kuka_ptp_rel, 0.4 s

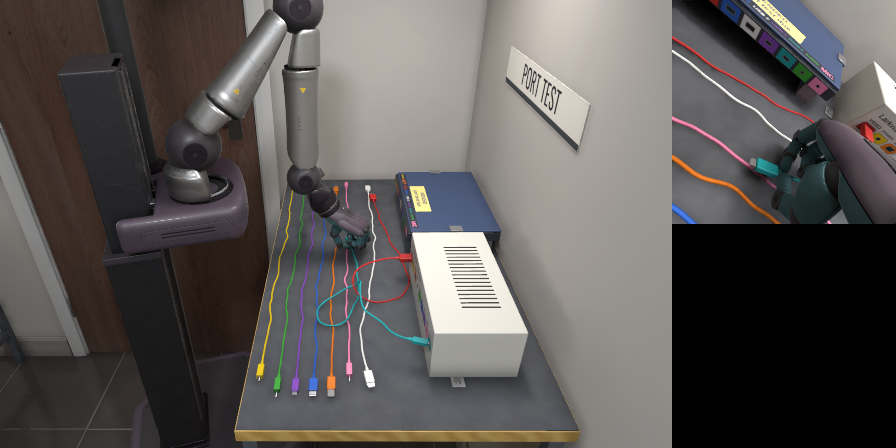R joints -2 43 -11 139 -1 -37 12, 395 -47 10, -2 1 -100, 97 -26 -2, 0, tips 17 37 106, 20 52 108, 7 44 67, -10 41 59, -21 40 54. Torso joints 696. Base. Camera 104 -1018 710, 21 82 -52, 97 -26 -1

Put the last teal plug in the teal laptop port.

PTP_REL {A1 -0.19, A2 -0.01, A3 0.22, A4 0.10, A5 0.35, A6 -0.99, A7 0.12}
SET_thumb({thumb_x 0.4, thumb_y 0.0, thumb_z 1.1})
SET_middle({middle_x 0.0, middle_y 0.0, middle_z 1.4})
SET_ring({ring_x 0.9, ring_y 0.2, ring_z 1.3})
SET_little({little_x -0.3, little_y 0.0, little_z 1.2})
